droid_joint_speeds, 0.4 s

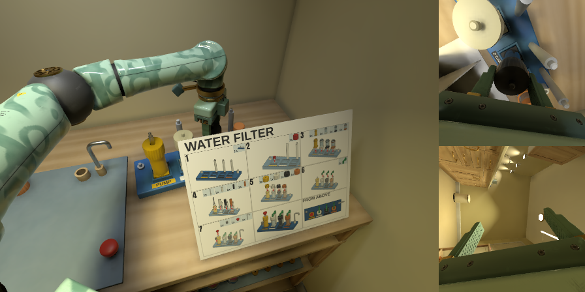R joints 5 21 -120 33 -64 109 -150, -191 -203 744, -79 54 29, 0 -47 88, 110. L joints 87 31 -85 74 118 -108 -15, 563 201 1013, 0 0 -100, 100 -4 0, 55. Torso joints 386. Base. Camera 126 26 1425, 67 23 -71, 33 -94 0

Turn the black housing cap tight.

[0.00, 0.00, 0.00, 0.00, 0.00, 0.00, 0.00, 0.00, -0.18, -0.02, 0.32, 0.00, -0.09, -0.25, -1.99, 0.52, 0.000, 0.000, 0.000, 0.000]
